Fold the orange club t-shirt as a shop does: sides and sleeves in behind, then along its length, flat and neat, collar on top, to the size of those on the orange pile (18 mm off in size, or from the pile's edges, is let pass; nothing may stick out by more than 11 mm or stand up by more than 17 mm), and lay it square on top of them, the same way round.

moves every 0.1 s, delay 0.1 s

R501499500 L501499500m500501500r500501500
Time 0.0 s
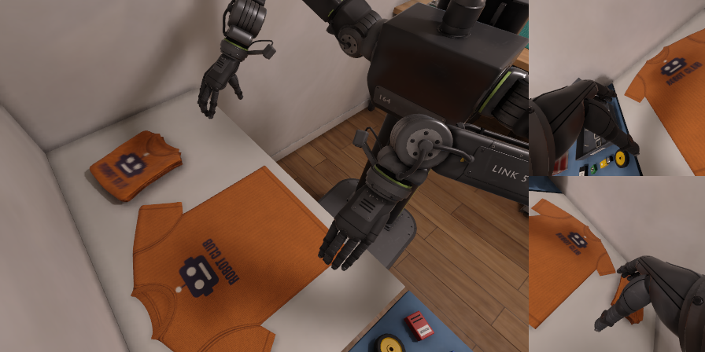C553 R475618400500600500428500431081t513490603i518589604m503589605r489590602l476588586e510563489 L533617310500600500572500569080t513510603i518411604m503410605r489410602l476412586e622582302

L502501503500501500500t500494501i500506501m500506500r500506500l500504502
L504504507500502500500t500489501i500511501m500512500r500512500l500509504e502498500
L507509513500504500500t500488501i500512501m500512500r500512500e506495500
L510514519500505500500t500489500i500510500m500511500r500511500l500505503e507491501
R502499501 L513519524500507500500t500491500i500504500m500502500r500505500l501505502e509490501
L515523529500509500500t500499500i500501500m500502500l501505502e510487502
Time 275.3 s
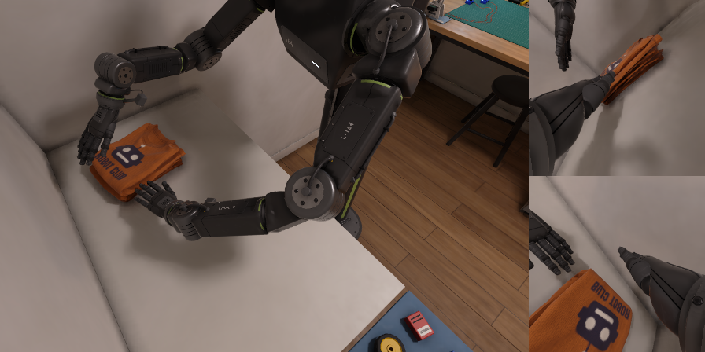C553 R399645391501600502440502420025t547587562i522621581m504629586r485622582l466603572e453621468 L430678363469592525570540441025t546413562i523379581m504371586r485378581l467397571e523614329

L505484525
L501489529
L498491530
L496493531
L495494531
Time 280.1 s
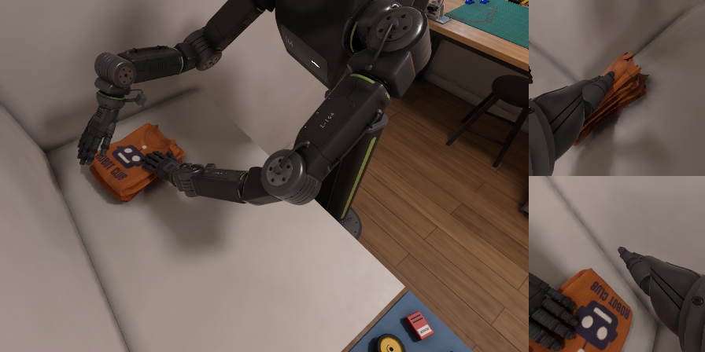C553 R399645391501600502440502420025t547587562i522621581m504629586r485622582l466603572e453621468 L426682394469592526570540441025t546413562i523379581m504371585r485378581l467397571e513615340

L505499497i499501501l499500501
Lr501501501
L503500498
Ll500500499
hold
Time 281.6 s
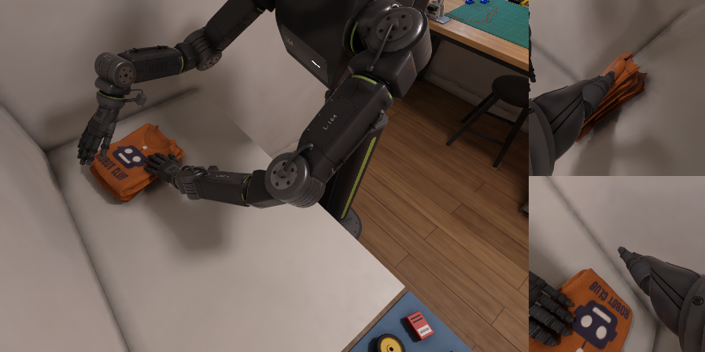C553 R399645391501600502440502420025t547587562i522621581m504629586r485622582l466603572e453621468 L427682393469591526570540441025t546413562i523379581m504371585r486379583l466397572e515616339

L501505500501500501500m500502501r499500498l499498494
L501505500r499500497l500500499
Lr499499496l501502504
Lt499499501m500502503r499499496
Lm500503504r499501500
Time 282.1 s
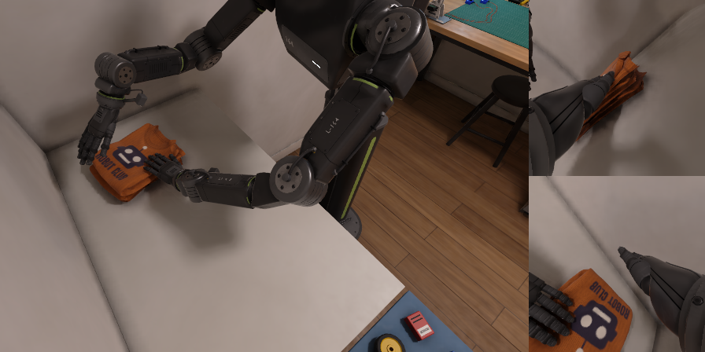C553 R399645391501600502440502420025t547587562i522621581m504629586r485622582l466603572e453621468 L427683393467590528569543441026t546413562i522379580m504371584r485377579l466395568e517620341

Lt500500501i501502503r499499498l501502503
Lr500500499
Li501503503r500499500
Lt501501500i500502501m499504505r501500502
Li500502501r501502504l500501502
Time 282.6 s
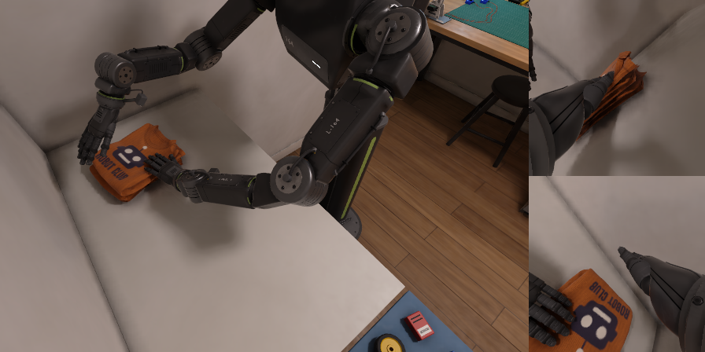C553 R400645391501600502440502420025t547587562i522621581m504629586r485622582l466603572e453621468 L427684393467590528569543442025t546412562i523379581m504370584r484376576l466396571e517620341

Li500503503r501502503
Lr500502504l500502503
Lm499504505r500503504l500502502
Li500503504r500503504l500501501
Lr501503504
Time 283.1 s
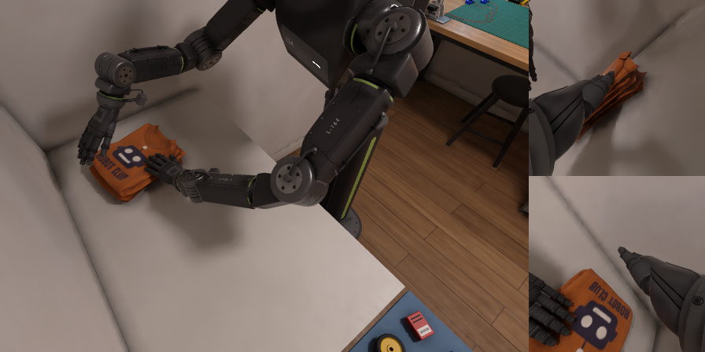C553 R400645391501600502440502420025t547587562i522621581m504629586r485622582l466603572e453621468 L427683393467590528569543442025t547413562i523379581m504371585r485377580l466397572e517620341

hold
Lm500504504r501503503
Lr501503503l501500499
L501503501499500498500t499500500l501499499
Ll500499498
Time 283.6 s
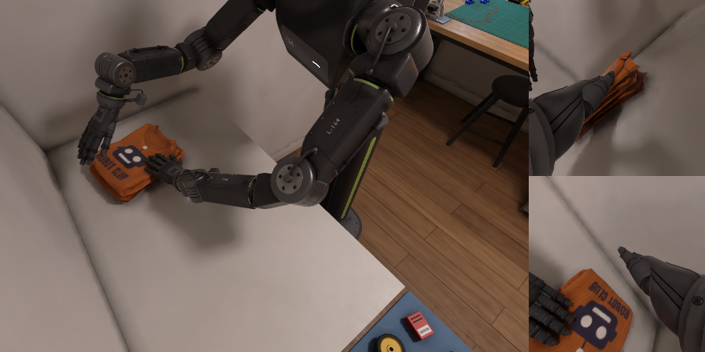C553 R400645391501600502440502420025t547587562i522621581m504629586r485622582l466603572e453620468 L427683393466590528569544442025t547413562i523380582m504371586r485378582l467397573e518620341

L501502500t497499501l500500499
L501499500t496499501l500499498
L501494500i500502502m499504503l500500498
L501488500t499500500l500499497
L501482500t503500500m499502502l499498496
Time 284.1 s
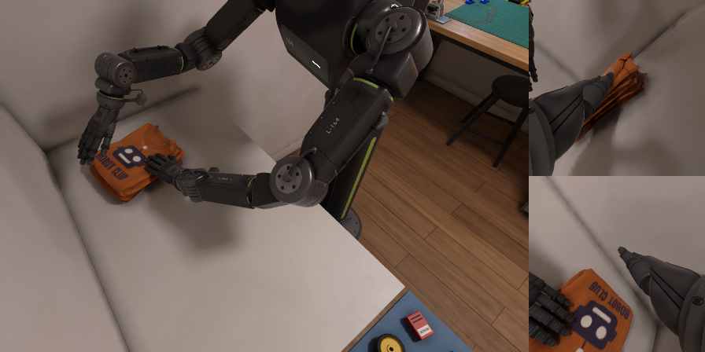C553 R399645391501600502440502420025t547587562i522621581m504629586r485622582l466603572e453621468 L427683393467590528569543442023t543412563i523380582m504372587r485379582l467397572e517619340

L500477499499500498500m499501502l499497495
L497475496t503500500i500499499m500498499r500499499l499498498
L492478491499500499500i500498498m501497497
L487483487r499498498
L483487484t499500500
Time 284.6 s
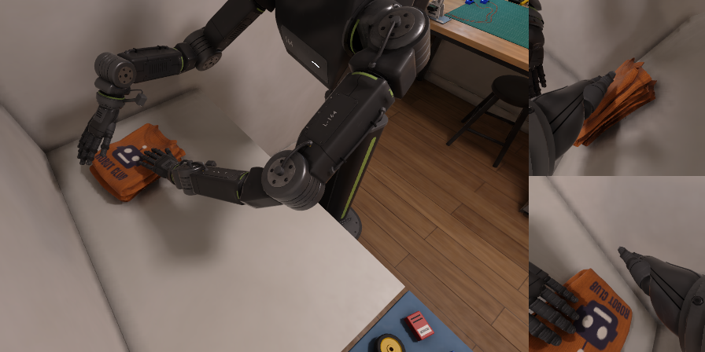C553 R399645391501600502440502420025t547587562i522621581m504629586r485622582l466603572e453621468 L426675391468591526570541441023t547413563i523381583m503373587r486379583l466396571e513610335

L481490483t500500499e494503509
L480493482t501500500e493505512
L480495482t501500500e492506514
L479497482499500500500e489506518
L479500482
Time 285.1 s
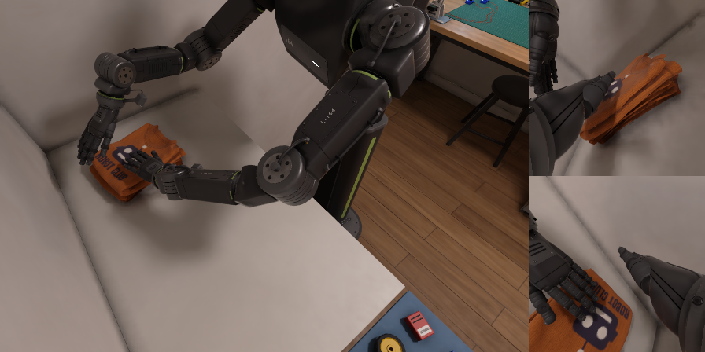C553 R399645391501600502440502420025t547587562i522621581m504629586r485622582l466603572e453620468 L418671385469591526570541441025t547413562i523380582m504371586r485378582l466396570e511609337

L481502484t501500500
L485504486
L489504489t499500500
L493504493t498499500
Lt497499500
